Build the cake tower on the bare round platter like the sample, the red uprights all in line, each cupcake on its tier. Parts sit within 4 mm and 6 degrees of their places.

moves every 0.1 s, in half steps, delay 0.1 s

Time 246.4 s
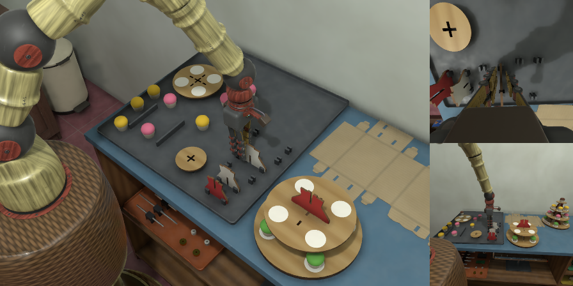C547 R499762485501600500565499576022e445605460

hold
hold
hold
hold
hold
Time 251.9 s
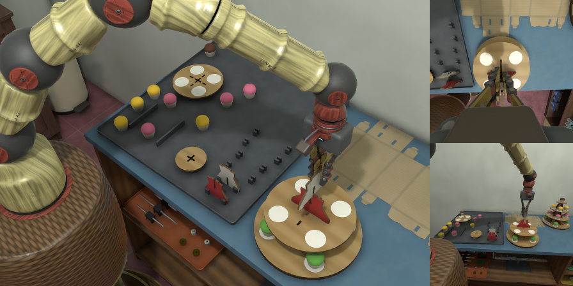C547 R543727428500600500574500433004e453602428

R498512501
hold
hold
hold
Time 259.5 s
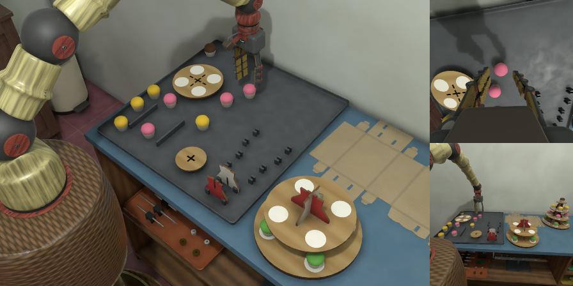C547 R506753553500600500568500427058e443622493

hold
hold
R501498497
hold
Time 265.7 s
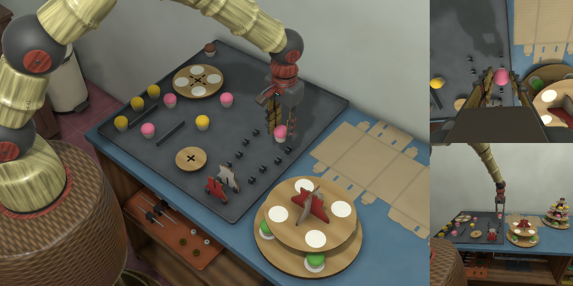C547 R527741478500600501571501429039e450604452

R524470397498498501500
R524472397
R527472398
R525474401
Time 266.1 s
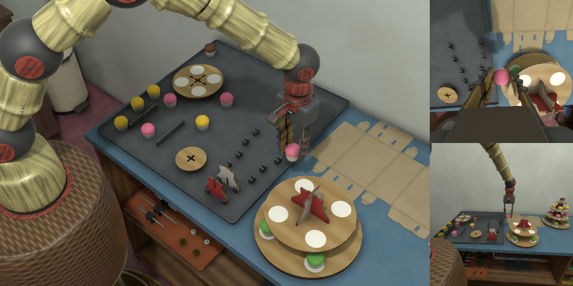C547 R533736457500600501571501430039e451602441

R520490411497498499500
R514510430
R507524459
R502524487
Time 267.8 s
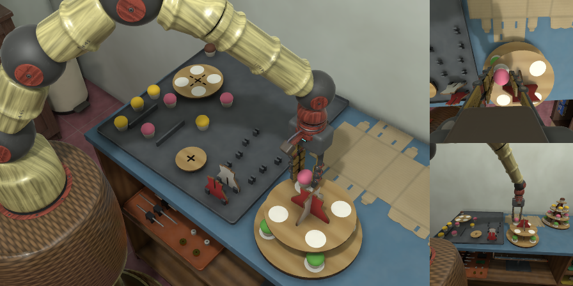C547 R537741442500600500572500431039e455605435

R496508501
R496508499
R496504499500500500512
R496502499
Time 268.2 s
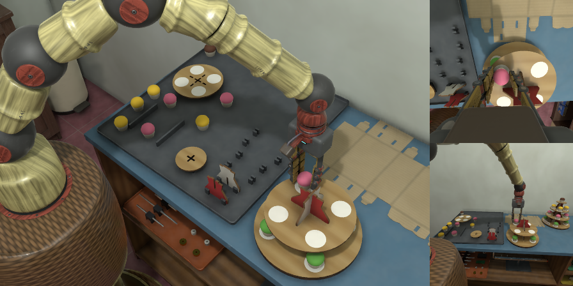C547 R537743442500600500572500431039e455606435

hold
hold
hold
hold
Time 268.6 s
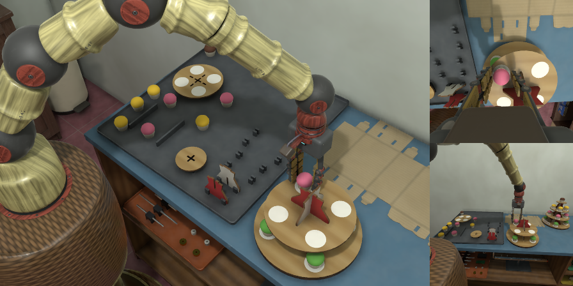C547 R537743442500600500572500431051e455606435

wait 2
R496484499
R496468501
R495442504
R490426514
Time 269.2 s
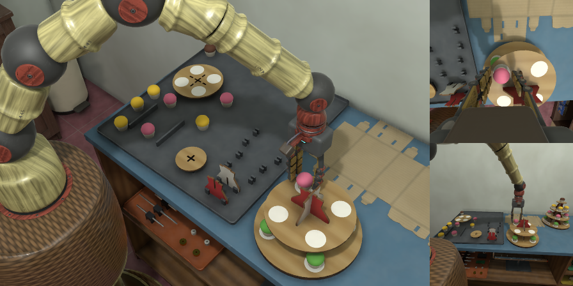C547 R537739442500600500572500431051e453603435

R478430541
R463456572500500500507
R454490594
R453512598
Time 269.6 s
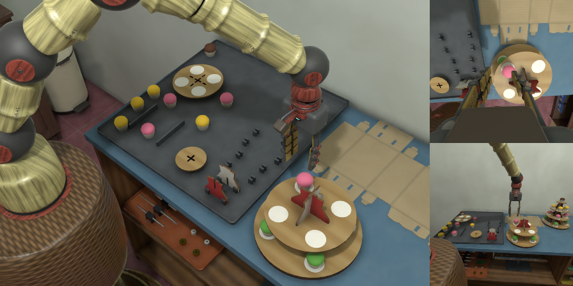C547 R532728453501600500572499431051e446597441

R452524596
R452524595
R450524595
R451524597502502499500
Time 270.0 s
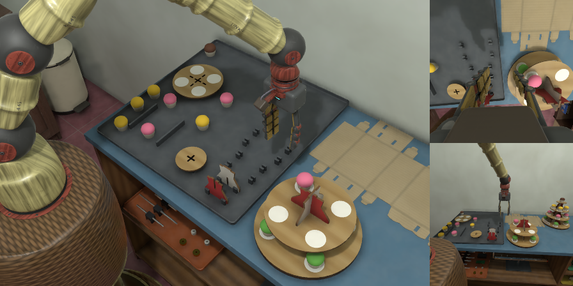C547 R522734473500600499572499431058e443597450

R452522596
R450524595
R450524595
R452524596
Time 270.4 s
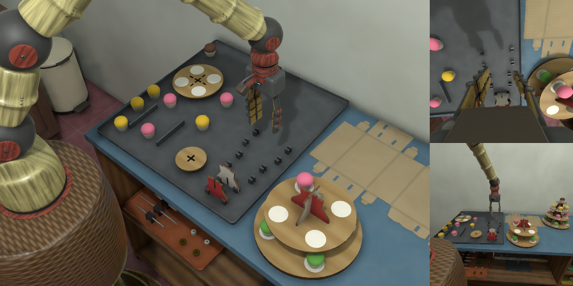C547 R512739493501600499571499430058e440599461

R452522596
R452524596
R452522596503500501500
R452524596
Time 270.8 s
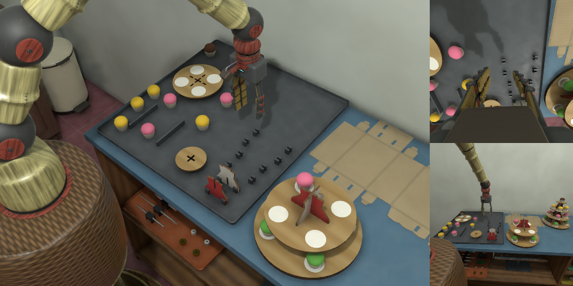C547 R503745513501600499571499430058e438603472

R452524596
R452524595
R456520587
R462516576502502499500
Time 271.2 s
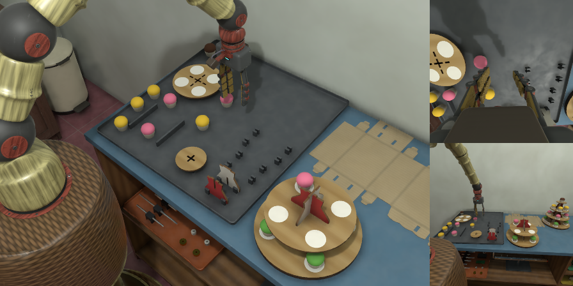C547 R493750533500600499571499430058e435608484

R474512555
R484506533
R492502513
hold
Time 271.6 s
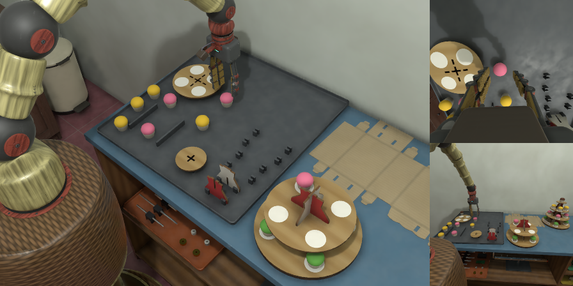C547 R488753544500600499570499429058e434610489

hold
R501496496
hold
hold
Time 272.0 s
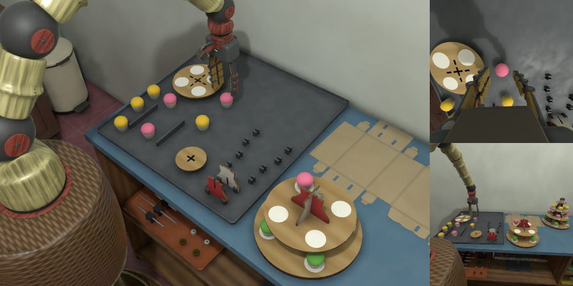C547 R488753544500600500571500429058e434610489

R501496496
hold
hold
Re515504512
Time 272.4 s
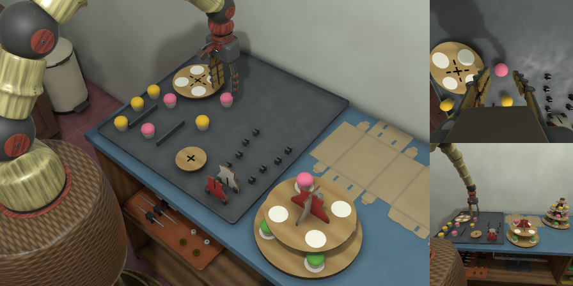C547 R488753543500600500571500429058e434610488

hold
hold
R499508496
R499518498
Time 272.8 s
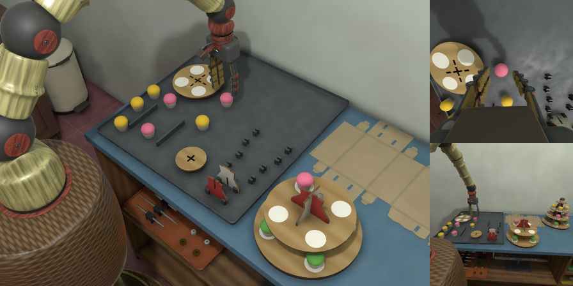C547 R488754543500600500571500429058e434610489

R499538498
R500546500
R499544498
R500528500500498500500
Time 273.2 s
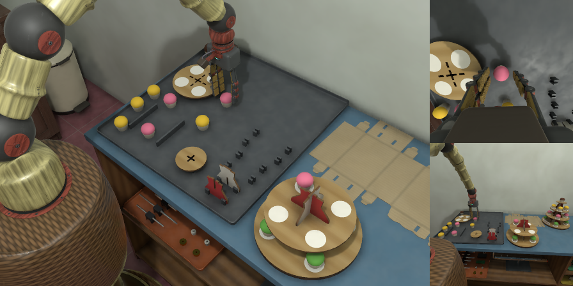C547 R488763544500600500571500429058e437616492

R499512496
hold
hold
R499496498500500500481
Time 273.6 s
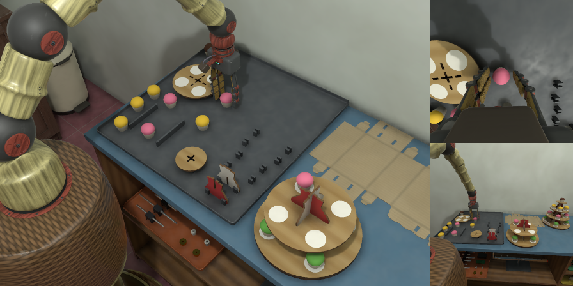C547 R488765543500600500571500430058e438617492

hold
hold
hold
hold
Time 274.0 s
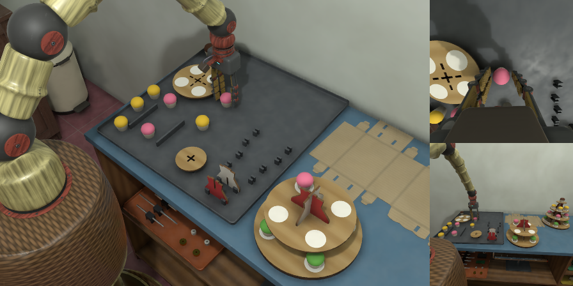C547 R488765544500600499571500430045e438617492

hold
hold
hold
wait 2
R499482498
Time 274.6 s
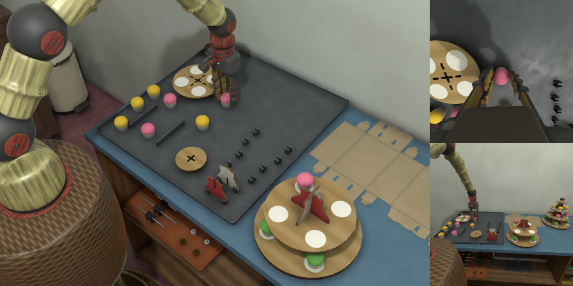C547 R488765544500600499571500430040e438617492

R502468493502502499500
R507460466
R514464430500502500500
R523468401500502500500
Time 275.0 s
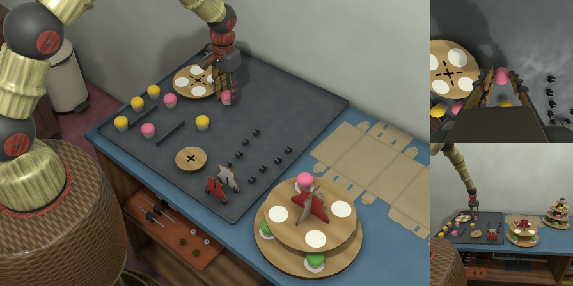C547 R489759537500600500570500429040e437611487

R528470391
R527472385500504500500
R527472387
R525474386498502501500
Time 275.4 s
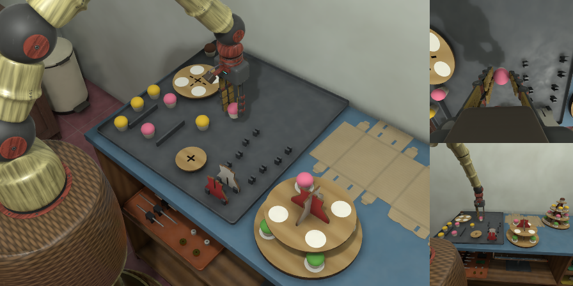C547 R495753514501600501569500427040e438604473

R527472387498502501500
R527472385498504501500
R527472387
R525474386498502501500
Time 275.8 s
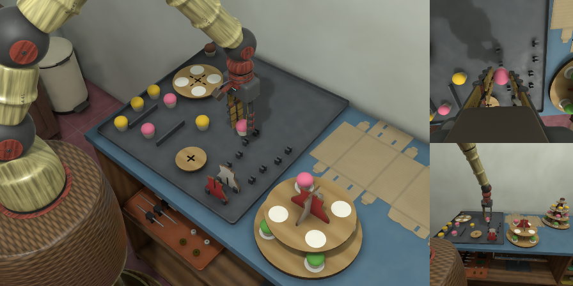C547 R501748491500600501567501426040e439598460

R525472388498502501500
R525472386
R525470388497504499500
R525472388
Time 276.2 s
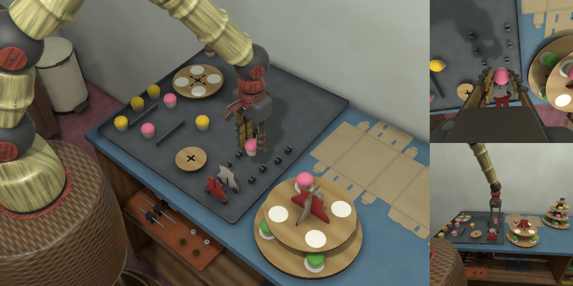C547 R507743468500600501566501425040e440595447

R525472388
R525472388498502501500
R527472387498504501500
R527472387
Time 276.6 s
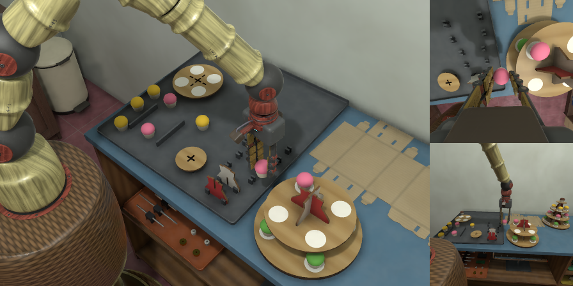C547 R513738445500600501565501424040e440593435

R526474390497502499500
R522490402497502499500
R519508418497502499500
R510522450
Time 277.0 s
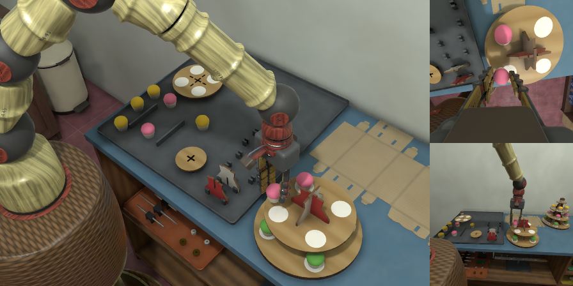C547 R518736424500600501563501423040e442594426

R504524482
R497516499
hold
hold
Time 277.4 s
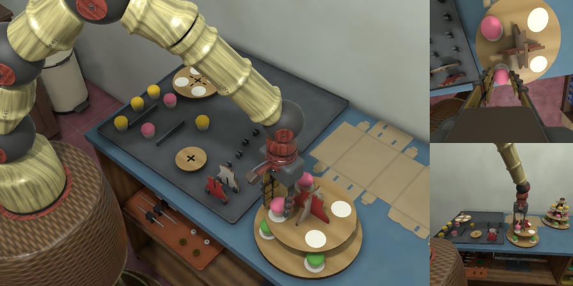C547 R519740422500600500563500423040e444596425

Re515500501
hold
R498498501
hold
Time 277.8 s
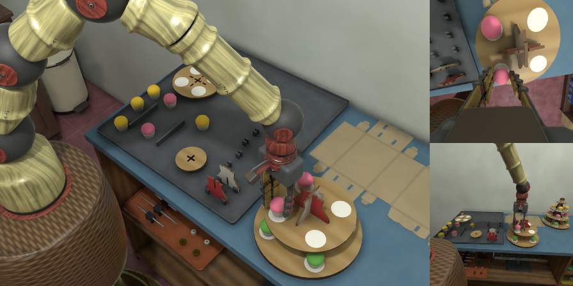C547 R519740422500600500563500423040e445596425

hold
hold
hold
R497502499
R497506499
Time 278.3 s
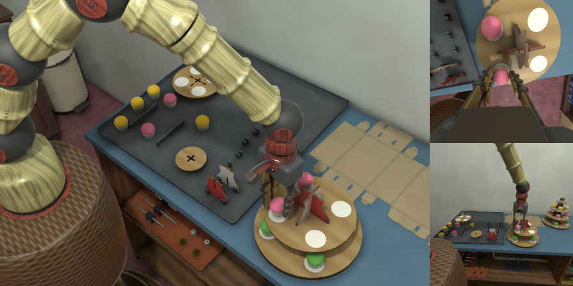C547 R519740422500600500563500423040e445596425

R497508499
R497506499500500500511
hold
hold
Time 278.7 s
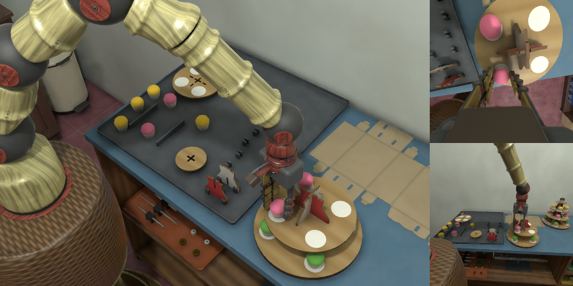C547 R519743422500600500563500423040e446597425

hold
hold
hold
hold
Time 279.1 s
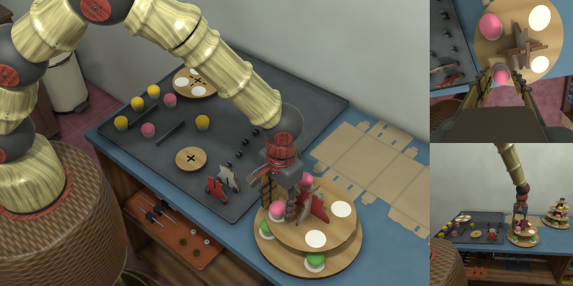C547 R519742422500600500563500423051e446597425

hold
hold
hold
R494496502
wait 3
R497498499
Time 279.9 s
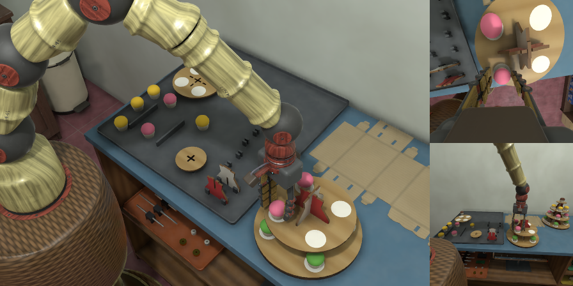C547 R519742422500600500563500423051e445597425

R497500497500502500489
hold
R496498499
hold
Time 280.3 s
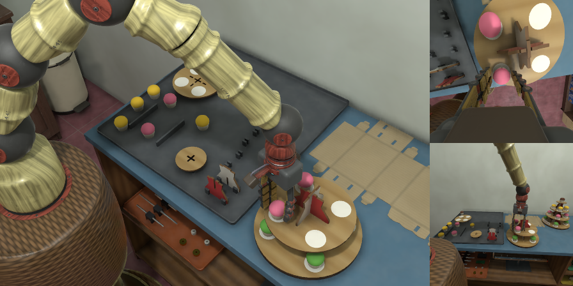C547 R519743421500600500563500422048e446597424

hold
R498496501
hold
hold
hold
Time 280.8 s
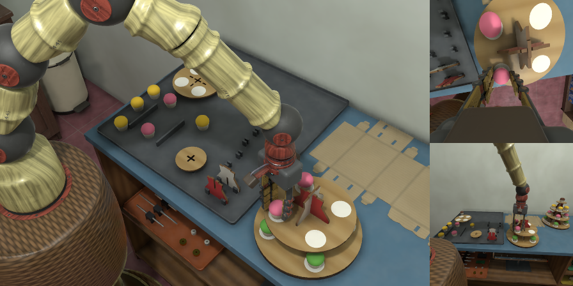C547 R519743422500600500563500422040e446597425

hold
R498494501
R498492501
R501494502
R501498502500500500511
R498500501
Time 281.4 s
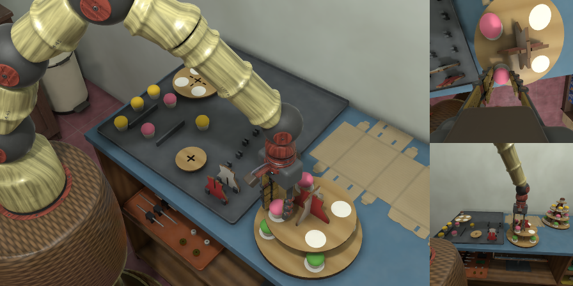C547 R519743422500600500563500422040e446597425

hold
hold
hold
hold
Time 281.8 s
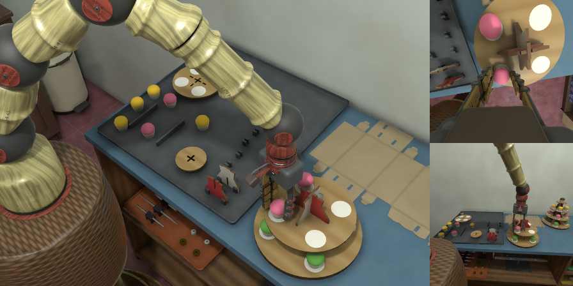C547 R519743422500600500563500422050e446597425

hold
hold
R498484501
R496468501
R493440504
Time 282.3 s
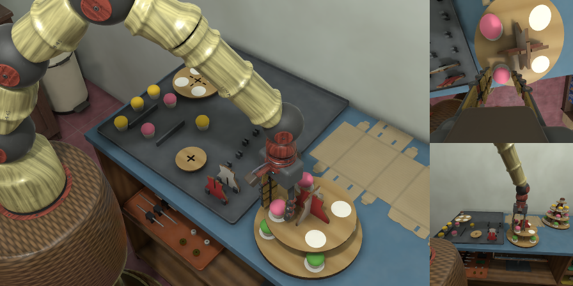C547 R519740422500600500563500422051e445596425

R483424512500500500507
R462432536500504500500
R436458562500508500500
R423490577500510500500
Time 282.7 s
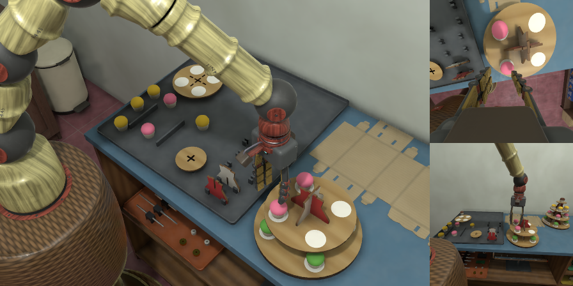C547 R512728429500600500561500420053e434587428

R421510580500510500500
R419524578501510502500
R421524578501508502500
R419522578503508501500
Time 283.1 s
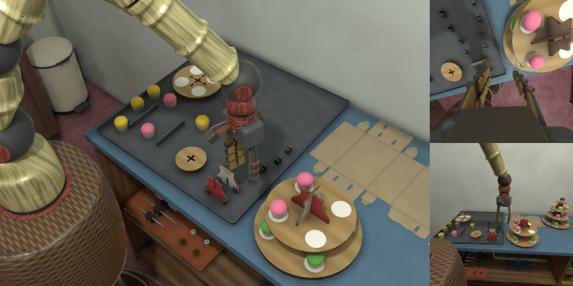C547 R496732445500600499555499416058e426584436

R419520578502510499500
R417522579502510499500
R420522580503510501500
R420522580503510501500
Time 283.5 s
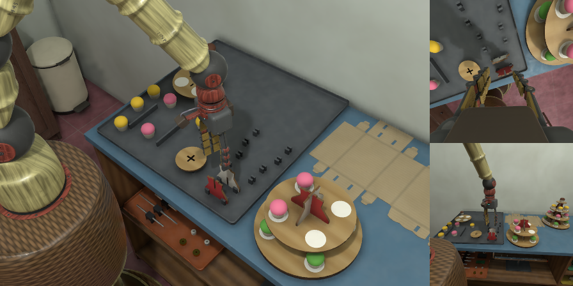C547 R479737462501600499549499413058e420582443

R419522578501510502500
R419520578503508501500
R420522580503508501500
R420522580503510501500
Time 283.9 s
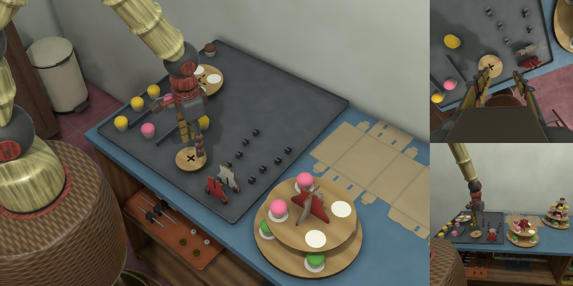C547 R463742478501600499543499410058e415583452

R421522580503510501500
R421522580503510501500
R419522578503510501500
R419522578503510501500
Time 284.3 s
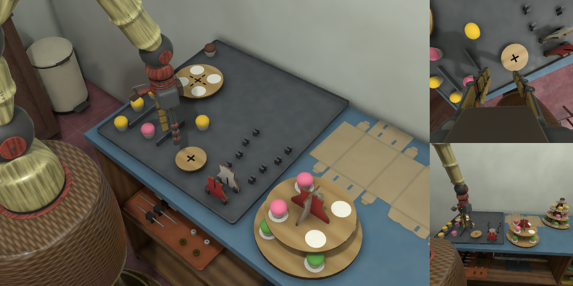C547 R447747494501600499536499407058e410585462

R421522578503510501500
R428520573503508501500
R437518564503508503500
R455512547
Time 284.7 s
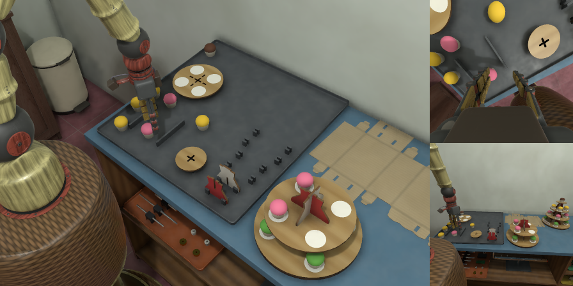C547 R431752509501600499530499405058e405588473

R472506529503504501500
R487502513
hold
hold
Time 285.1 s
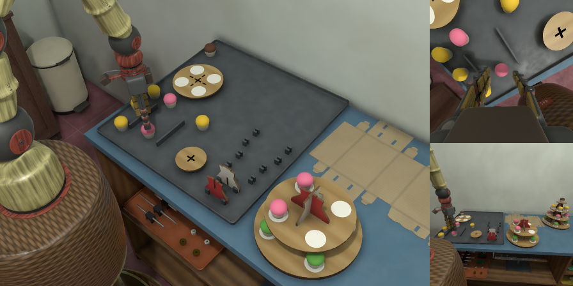C547 R427753513501600500528499404058e403589476

R499496498
hold
hold
R501498497
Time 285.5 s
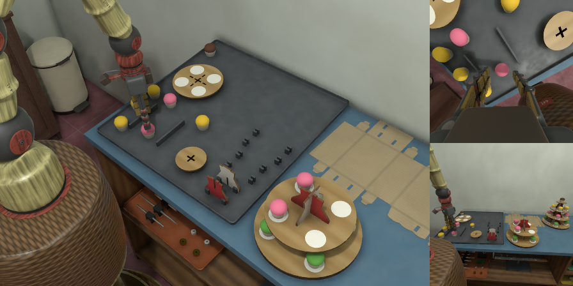C547 R427753514500600500528500404058e403588475

R503498495
hold
hold
hold
R501506497
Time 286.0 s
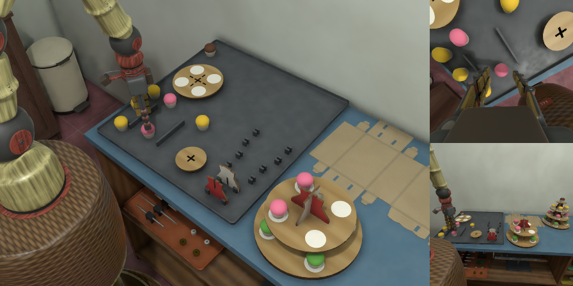C547 R428753513500600500528500404058e403589475

R501518497
R501538497
R501548497501500502500
R499542498
